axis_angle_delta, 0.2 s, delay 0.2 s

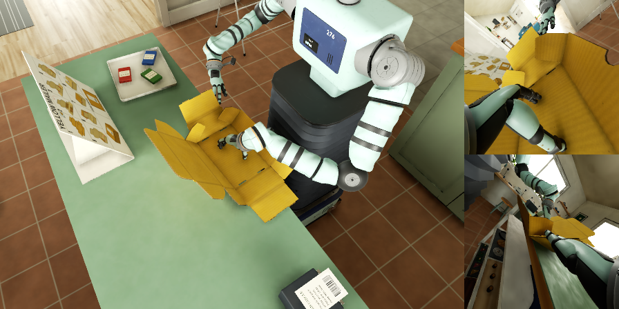R 325 -247 833, 21 32 -92, 49 78 38, 23, tips 47 87 62, 25 120 82, 3 126 89. L 406 9 833, 1 -1 -100, -40 92 -2, 81, tips 15 5 103, 18 -89 104, 3 -90 105. Base. Camera 746 567 1775, -29 -48 -83, -85 52 -1

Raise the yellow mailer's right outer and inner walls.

right position: 4.2 2.0 3.1; rotation: -0.18 0.09 0.98 15.7; gripper: 2.7; thumb: 0.0 0.0 0.0; index: -0.5 0.1 -0.1; middle: 0.2 0.5 -0.9
left position: -0.1 0.1 -0.6; rotation: 0.63 0.66 -0.41 1.1; gripper: 8.0; thumb: -0.1 0.0 0.1; index: 0.0 0.0 0.0; middle: 0.3 0.5 0.1
base: 0.0 0.0 0.0
